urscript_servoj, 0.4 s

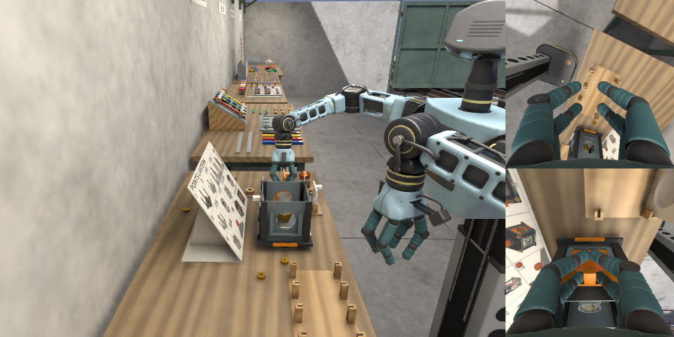R joints 97 65 -109 94 -75 71 25, 488 -302 146, 0 24 -97, -100 0 0, 0, tips 19 -7 130, 19 6 130, -19 15 132, -19 -15 132. L joints 104 85 -83 135 106 -104 -106, 325 292 296, 0 0 -100, 93 37 0, 22, tips 19 19 131, 19 -19 131, -19 -19 131, -19 19 131. Torso joints 737. Base. Camera 569 807 676, 2 -92 -39, -100 -3 0
servoj([1.6897, 1.1273, -1.8991, 1.6423, -1.3157, 1.2374, 0.4437]) # right
rq_move(255) # right
set_thumb([0.019, -0.007, 0.130]) # right
set_index([0.019, 0.006, 0.130]) # right
set_middle([-0.019, 0.015, 0.132]) # right
set_ring([-0.019, -0.015, 0.132]) # right
servoj([1.8169, 1.4771, -1.4450, 2.3512, 1.8542, -1.8164, -1.8483]) # left
rq_move(206) # left
set_thumb([0.019, 0.019, 0.131]) # left
set_index([0.019, -0.019, 0.131]) # left
set_middle([-0.019, -0.019, 0.131]) # left
set_ring([-0.019, 0.019, 0.131]) # left
set_torso([0.737])
set_base([0.000, 0.000, 0.0000])

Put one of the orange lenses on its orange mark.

servoj([1.6878, 1.1263, -1.8981, 1.6425, -1.3164, 1.2342, 0.4445]) # right
rq_move(241) # right
set_thumb([0.019, -0.014, 0.131]) # right
set_index([0.019, 0.014, 0.131]) # right
set_middle([-0.019, 0.016, 0.130]) # right
set_ring([-0.019, -0.016, 0.130]) # right
servoj([1.8166, 1.4759, -1.4452, 2.3498, 1.8541, -1.8165, -1.8486]) # left
rq_move(205) # left
set_middle([-0.019, -0.020, 0.131]) # left
set_ring([-0.019, 0.020, 0.131]) # left
set_base([0.000, 0.000, -0.0001])
